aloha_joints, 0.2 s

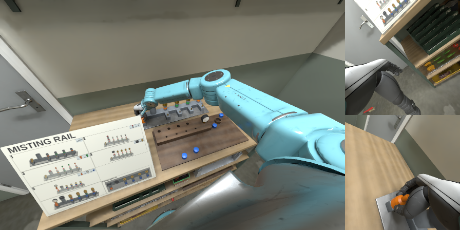R joints 86 23 -109 67 66 -35 41, 620 -117 916, -1 -1 -100, 93 37 -1, 20, tips 14 27 123, 23 62 124, 6 61 124. L joints -59 35 12 113 21 -15 15, 149 400 753, 0 0 -100, -100 0 0, 96, tips 15 12 123, 21 -106 124, 4 -106 125. Torso joints 374. Base. Head -30 46. Camera 115 -40 1432, 61 -35 -71, -50 -87 0
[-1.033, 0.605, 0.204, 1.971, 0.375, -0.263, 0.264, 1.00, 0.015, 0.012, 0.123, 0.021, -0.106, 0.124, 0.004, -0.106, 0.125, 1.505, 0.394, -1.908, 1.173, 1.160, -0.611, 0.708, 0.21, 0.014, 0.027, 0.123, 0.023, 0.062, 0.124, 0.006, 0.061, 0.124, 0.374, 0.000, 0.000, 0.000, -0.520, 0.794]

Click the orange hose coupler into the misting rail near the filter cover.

[-1.036, 0.604, 0.206, 1.974, 0.375, -0.263, 0.265, 1.00, 0.015, 0.012, 0.123, 0.021, -0.106, 0.124, 0.004, -0.106, 0.125, 1.513, 0.400, -1.905, 1.190, 1.160, -0.629, 0.709, 0.05, 0.019, 0.063, 0.108, 0.021, 0.045, 0.118, 0.005, 0.047, 0.117, 0.373, 0.000, 0.000, 0.000, -0.520, 0.794]
